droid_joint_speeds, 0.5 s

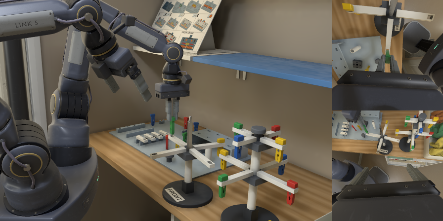R joints -26 -22 2 114 -5 66 -22, 308 -134 405, 38 41 -83, 73 -68 0, 110. L joints -57 24 -61 105 4 62 -66, 416 199 238, 1 -4 -100, -89 -45 0, 13. Torso joints 584. Base. Camera 405 -973 597, -1 96 -28, 100 1 2

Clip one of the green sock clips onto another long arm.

[0.00, 0.00, 0.00, 0.00, 0.00, 0.00, 0.00, 0.00, 0.05, 0.03, 0.03, 0.04, 0.03, -0.07, -0.02, 0.93, 0.000, 0.000, 0.000, 0.000]
